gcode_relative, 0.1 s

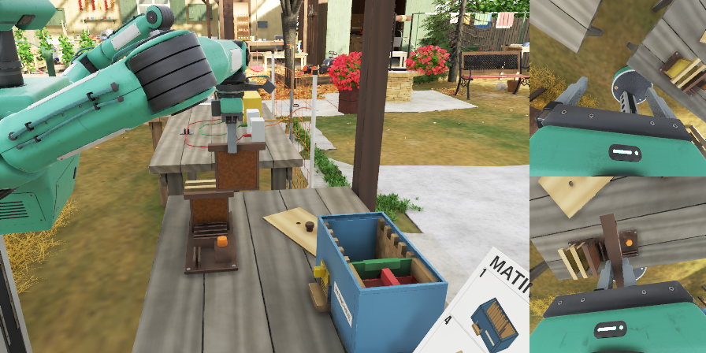R 534 -48 294, -1 0 -100, -9 -100 0, 17. L 382 461 381, 0 0 -100, 34 -94 0, 110. Base. Camera 410 -1004 576, 20 92 -35, 98 -21 -1

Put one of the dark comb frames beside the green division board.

T1 G91 G1 X14.9 Y-17.9 Z1.3 A0.0 B0.0 C0.0 S0.0
T2 G91 G1 X-0.2 Y0.4 Z-0.1
